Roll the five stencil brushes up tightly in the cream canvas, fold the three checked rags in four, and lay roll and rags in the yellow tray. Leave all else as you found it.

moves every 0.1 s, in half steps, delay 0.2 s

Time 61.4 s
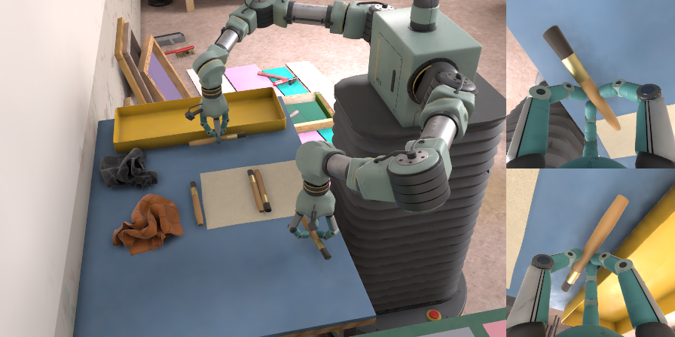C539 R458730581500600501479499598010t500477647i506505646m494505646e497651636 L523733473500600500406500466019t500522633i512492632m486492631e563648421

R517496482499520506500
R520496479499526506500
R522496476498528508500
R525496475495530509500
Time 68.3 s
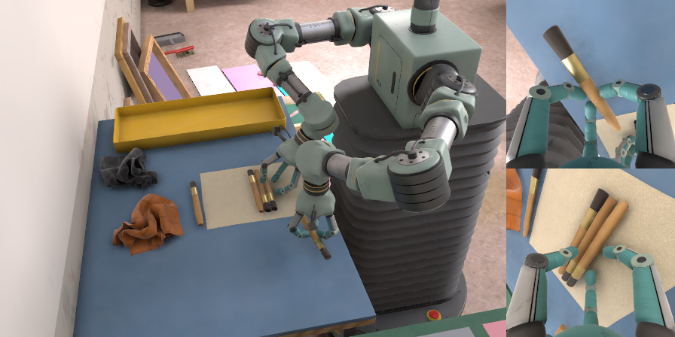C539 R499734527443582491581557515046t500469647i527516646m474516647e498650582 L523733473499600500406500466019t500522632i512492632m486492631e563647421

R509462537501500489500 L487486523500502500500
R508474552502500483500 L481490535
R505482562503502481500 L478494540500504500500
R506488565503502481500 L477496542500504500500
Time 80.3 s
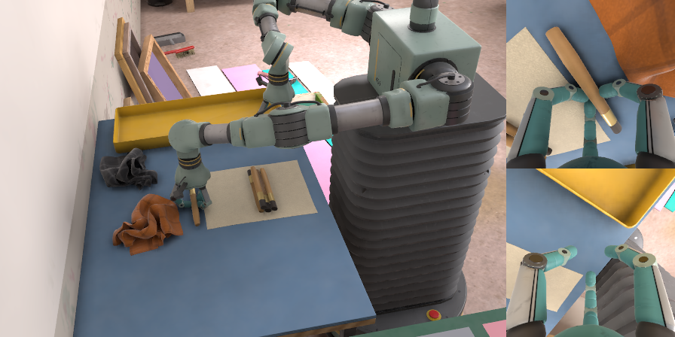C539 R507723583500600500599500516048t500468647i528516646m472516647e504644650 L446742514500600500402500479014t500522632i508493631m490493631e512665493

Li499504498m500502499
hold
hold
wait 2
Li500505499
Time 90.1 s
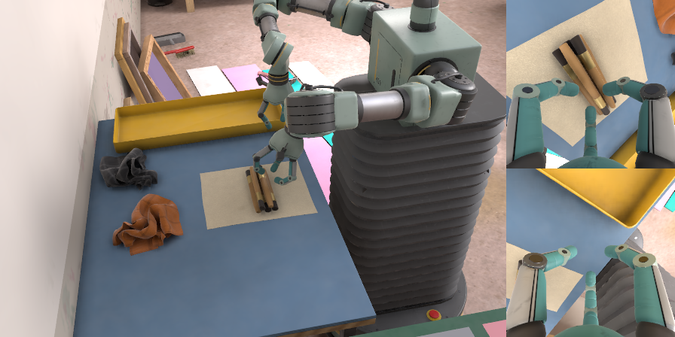C539 R507723583500600500599500516048t500468647i528516646m472516647e504644650 L498725523456590493412455483039t500528632i523486632m476486632e521639466

L521482478501502485500
L516486484501502489500
L509490491501502494500
hold
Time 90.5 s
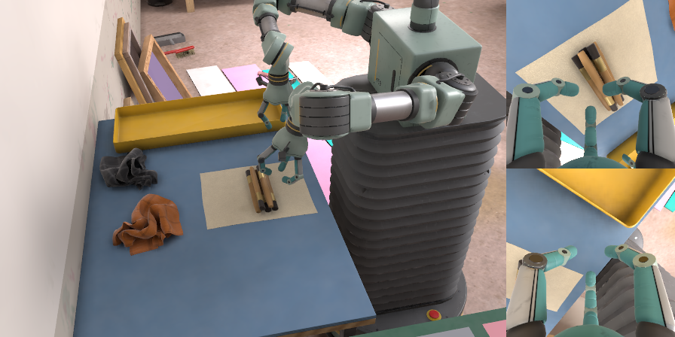C539 R507723583500600500599500516048t500468647i528516646m472516647e504644650 L503721518467594495407467484039t500528632i523486632m476486632e526635458

R503498499
hold
hold
Lt500502502i502499502m499499502
Lt500513510i512493510m489493510
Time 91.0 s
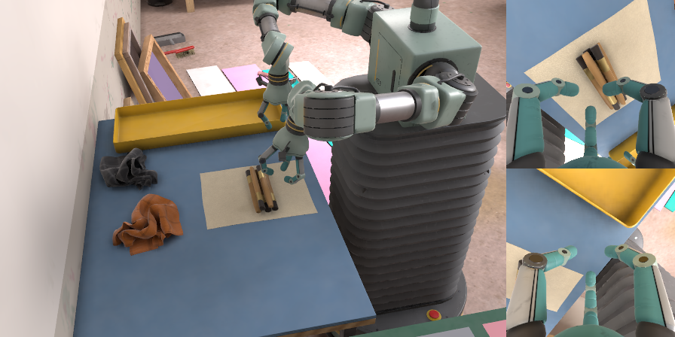C539 R507723583500600500599500516048t500468647i528516646m472516647e504644650 L504720517470595496406469485039t500528632i523486632m476486632e528634456

Lt500531516i529483516m471483516
Lt500543512i539478512m462478512
Lt500539503i534481503m466481503
Lt500524498i521488498m480488498
Li509495498m491495498
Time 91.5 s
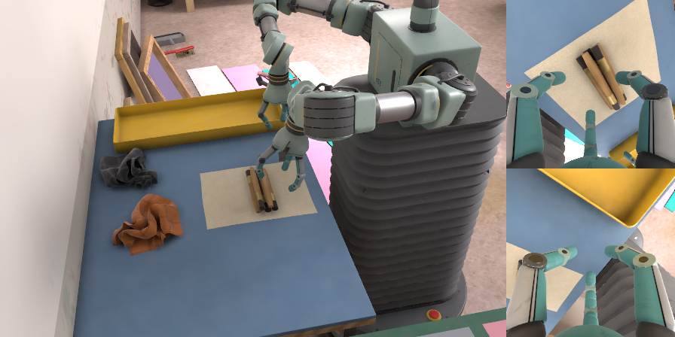C539 R507723583500600500599500516048t500468647i528516646m472516647e504644650 L504720517470595496406469485101t500558649i550471649m449471649e528634456

hold
hold
R502498496 L504498497t500489500i493504500m507504500
R504498493 L506500497499500497500t500487500i490506500m510506500
R505500487 L510500494500500496500t500489500i490505500m509506500
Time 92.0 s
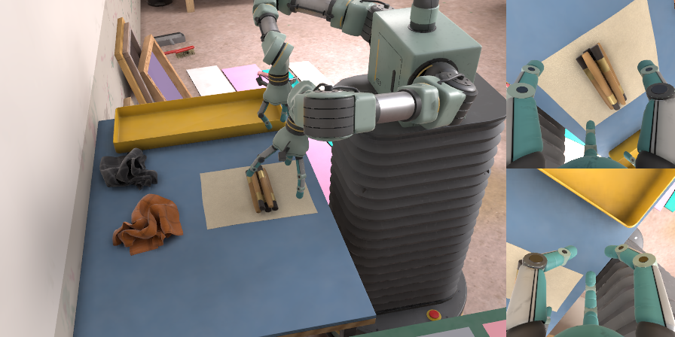C539 R507723583500600500599500516048t500468647i528516646m472516647e504644650 L504720517470595496406469485142t500582647i571459647m429459647e528634456

R507500483 L512502495501500494500t500493499i491505499m509505499
R506502481 L515502494502500492500t500495500i491505500m509505500
R507502479 L517504494502498492500t500495500i491506500m510505500
R508502477 L518504492500498491500t500494500i490506500m510506500
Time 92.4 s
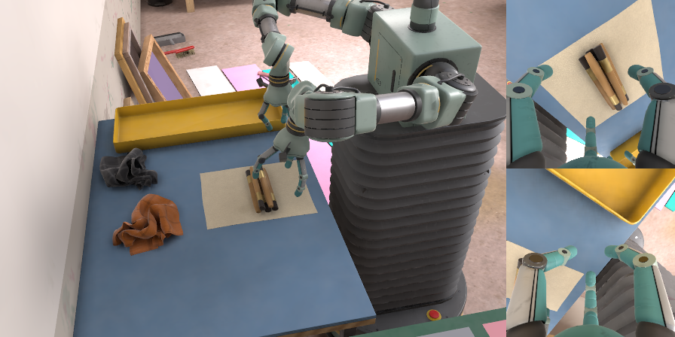C539 R507723581500600500599500516048t500468647i528516646m472516647e503645648 L505721516472596496405471485119t500568647i558466647m441466647e528635455

R508500477 L520504493500500491500t500493500i490506500m510506500
R508500477 L518504492500500491500t500492500i490506500m510506500
R508502477 L518504492502500492500t500492500i490506500m510506500
R508502477 L518504492502500492500t500492500i490506500m510506500
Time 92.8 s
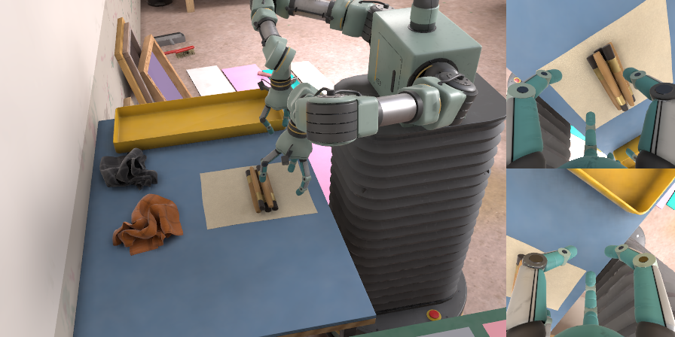C539 R508724577500600500599500516048t500468647i528516646m472516647e501645644 L508722515477597496404477484096t500560647i547473647m453473647e529636453

R508502477 L517502494502500492500t500492500i490506500m510506500
R508500477 L517502494500500491500t500491500i490505500m510505500
R508502477 L517502494500500491500t500489500i495503500m505503500
R508502477 L518504492500500491500t500488500i496502500m504502500
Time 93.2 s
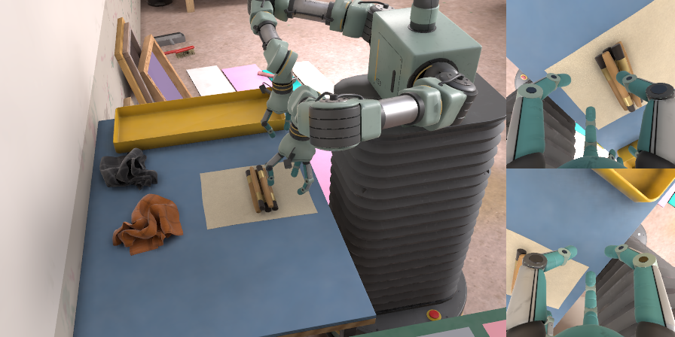C539 R509724573500600500599500516048t500468647i528516646m472516647e499646639 L511723513482598497403482484071t500550647i535480647m465480647e530637451

R508502477 L518504492502500492500t500495500
R508502477 L517504494502500492500t500497499i493504498m507504498
R508502477 L519504494500500491500t500496500i499500500m501500500
R508502477 L517504494500500491500t500496499i497502499m502502499
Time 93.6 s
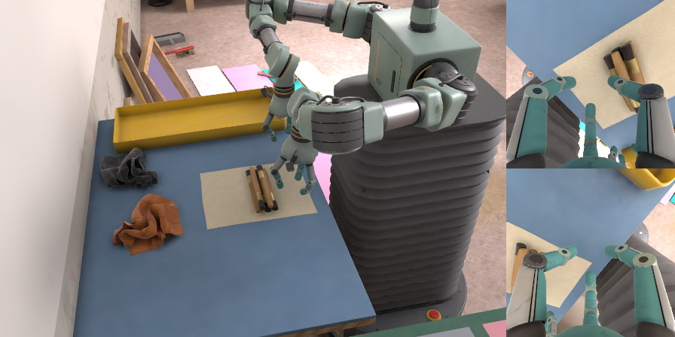C539 R510725569500600500599500516048t500468647i528516646m472516647e497647635 L514724512488599498402487484053t500537647i529483647m472483647e531638449

R507502479 L517506494500500491500t500494498i495503498m505503498
R507502479 L516506495502500492500t500498500i502499500m498499500
R507502479 L516506495502500492500i504498501
R507504479 L514506496501500494500
